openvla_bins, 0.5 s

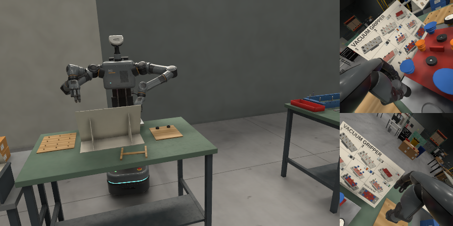R -637 -96 1740, 4 96 29, 30 26 -92, 61, tips 17 8 124, 27 85 125, 6 85 125, -13 40 67. L -247 10 1938, 3 96 29, 21 -29 93, 24, tips 17 -26 123, 25 -67 124, 6 -68 124, -14 -43 56. Base. Camera 692, -4 -96 -29

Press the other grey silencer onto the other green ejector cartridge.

128 128 128 128 128 128 161 128 128 128 128 128 128 128 128 128 128 128 128 128 135 130 128 128 128 23 129 125 127 128 128 128 128 128 128 128 128 128 128 128 128
